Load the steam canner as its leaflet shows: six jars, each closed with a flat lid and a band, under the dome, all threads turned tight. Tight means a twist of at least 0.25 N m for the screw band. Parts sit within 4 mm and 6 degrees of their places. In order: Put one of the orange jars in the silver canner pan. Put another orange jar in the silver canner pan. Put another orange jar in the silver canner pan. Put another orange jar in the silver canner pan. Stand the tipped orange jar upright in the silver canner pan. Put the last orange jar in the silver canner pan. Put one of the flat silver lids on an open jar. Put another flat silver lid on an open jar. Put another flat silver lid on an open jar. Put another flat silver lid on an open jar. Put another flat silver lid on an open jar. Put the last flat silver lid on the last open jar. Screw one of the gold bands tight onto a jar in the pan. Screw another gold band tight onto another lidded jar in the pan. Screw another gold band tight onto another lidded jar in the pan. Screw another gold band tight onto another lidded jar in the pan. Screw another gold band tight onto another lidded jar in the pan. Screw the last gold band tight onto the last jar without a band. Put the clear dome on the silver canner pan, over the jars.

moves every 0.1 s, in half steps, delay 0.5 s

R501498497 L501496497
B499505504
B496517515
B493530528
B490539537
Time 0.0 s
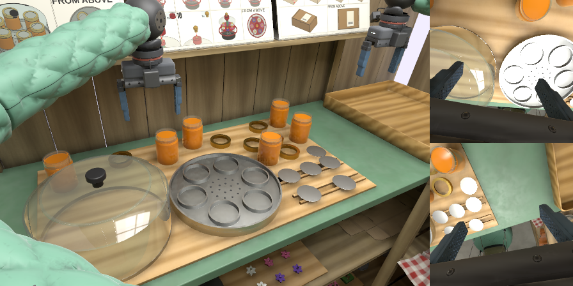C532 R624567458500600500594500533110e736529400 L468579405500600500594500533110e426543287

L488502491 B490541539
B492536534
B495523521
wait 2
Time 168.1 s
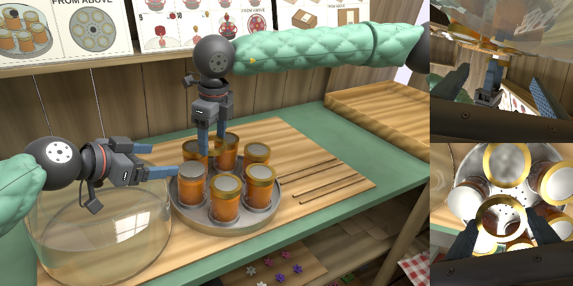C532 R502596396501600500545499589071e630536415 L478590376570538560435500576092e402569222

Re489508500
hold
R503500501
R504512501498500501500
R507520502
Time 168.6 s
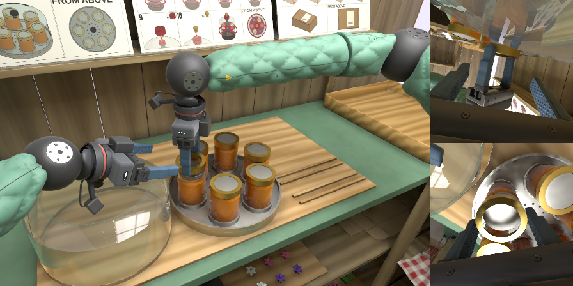C532 R492601388501600501519499598071e616541414 L478590376570538560435500576092e402569222

R505522502
R504516501501500502500
R503510497
R503504497500510500500
R503506497500542500500e488498496
R502506499500578500500
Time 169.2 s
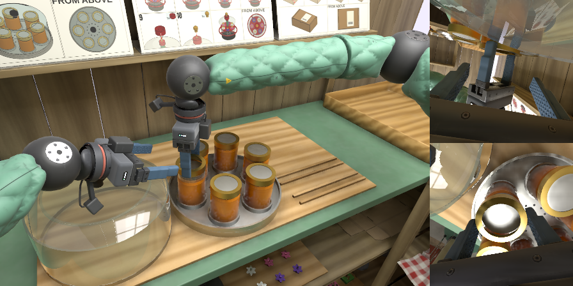C532 R492604388500600500519500598071e616542414 L478590376570538561435500576092e402569222

R502506499500604500500
R502506499500612500500e486482492
R502506499500616500500
R502506499500620500500
R502506499500620500500e485476488
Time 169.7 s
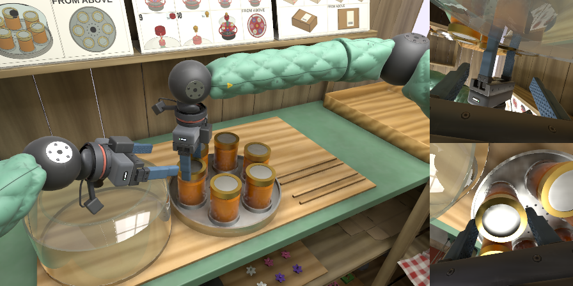C532 R492606388500600500530501595071e616543415 L478590376570538561435500576092e402569222

R502506499500618500500
R502506499500620500500
R502506499500618500500e483476487
R502504499500618500500
R502504499502618499500e481470483
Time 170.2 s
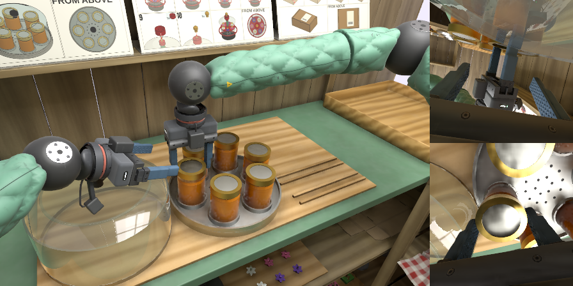C532 R492606388499600500592501538071e616536413 L478590376570538560435500576092e402569222

R504504499499618498500e480468482
R504504501500618500500
R504504501500620500500
R504504501500624500500e477466477
R504504501500624500500
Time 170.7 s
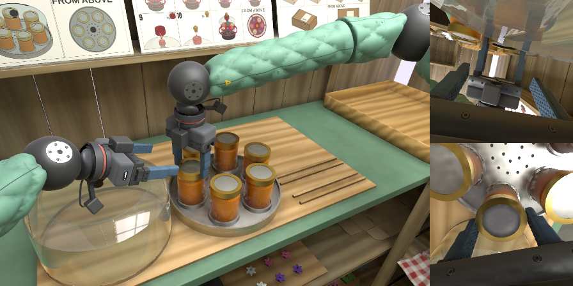C532 R492606388499600500580500439071e615527409 L478590376570538560435500576092e402569223

R504504501499622498500e472460470
R504504501499624498500
R504504501502626499500
R504504501502624499500e467456461
R504504501502624499500
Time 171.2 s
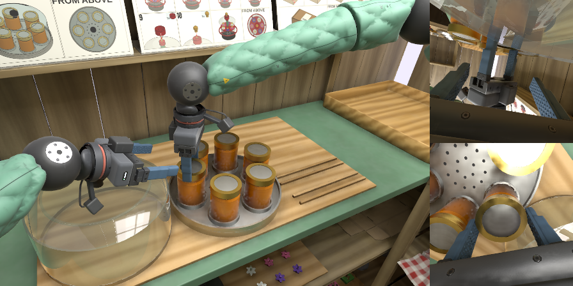C532 R492606388500600500486500401071e613516404 L478590376570538561435500576092e402569222

R504504499499624498500
R506502498500624500500
R506502498500622500500e456454444
R506502498499612498500
R504492499501582497500
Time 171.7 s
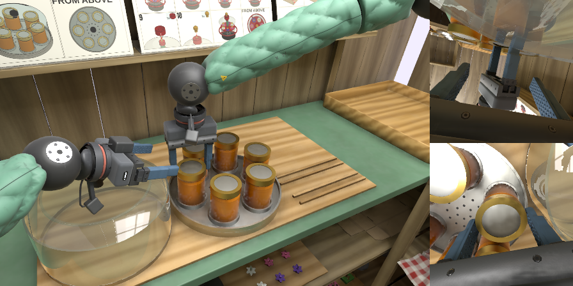C532 R492607389500600500403500477071e609502395 L478590376570538560435500576092e402569223

R504476499501540497500
R503442501500488500500
R504400501501442502500
R504384499501410502500
R501390497500390500500
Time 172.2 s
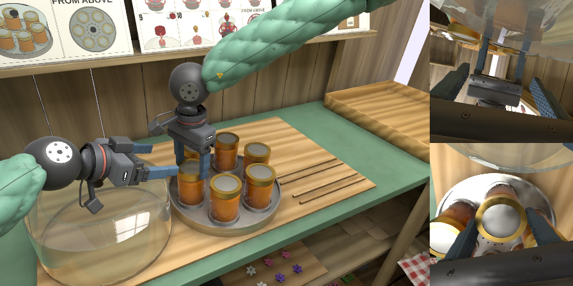C532 R492607389499600499433500574071e603488381 L478590376570538560435500576092e402569223

R499418498498380501500
R498446501498378501500e513556553
R500474500500378500500e503560550 L508500505
R501488497500380500500e498562548 L520502514
R503492497498378501500e496566548 L532504524
